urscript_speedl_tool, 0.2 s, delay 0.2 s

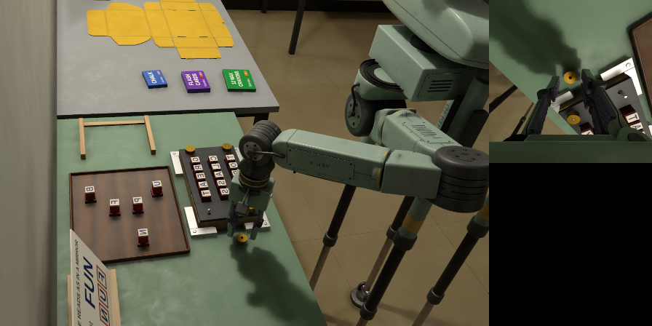R 113 834 779, 0 100 0, -96 0 29, 38. Base. Camera 879, 9 63 77, 99 -14 0

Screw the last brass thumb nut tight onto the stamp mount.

speedl(in_tool([0.000, 0.000, 0.050, 0.00, 0.00, 0.00]), a=5)
rq_move(175)
set_base([0.000, 0.000, 0.00])
